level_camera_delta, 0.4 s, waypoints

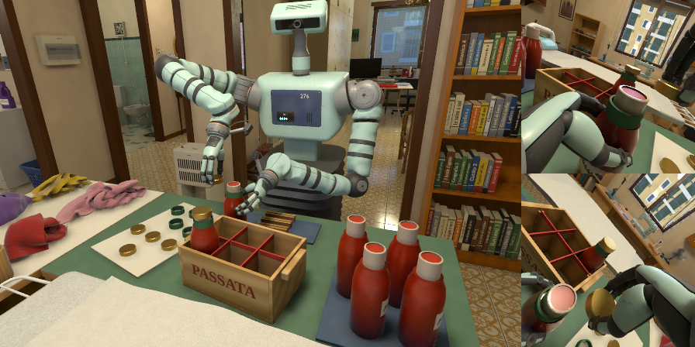R -136 323 824, -1 100 0, -37 -1 -93, 37, tips 12 15 104, 18 65 105, 3 64 105. L -82 407 826, -88 42 -24, -27 -1 96, 58, tips 12 -5 105, 17 -74 106, 3 -77 105. Base. Camera 534, -1 36 93, 100 3 0

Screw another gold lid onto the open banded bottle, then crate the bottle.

R551481500500481499486t504539484i499473491m501485495 L501499500499500499486t504461491i500524497m501517498 B500501500
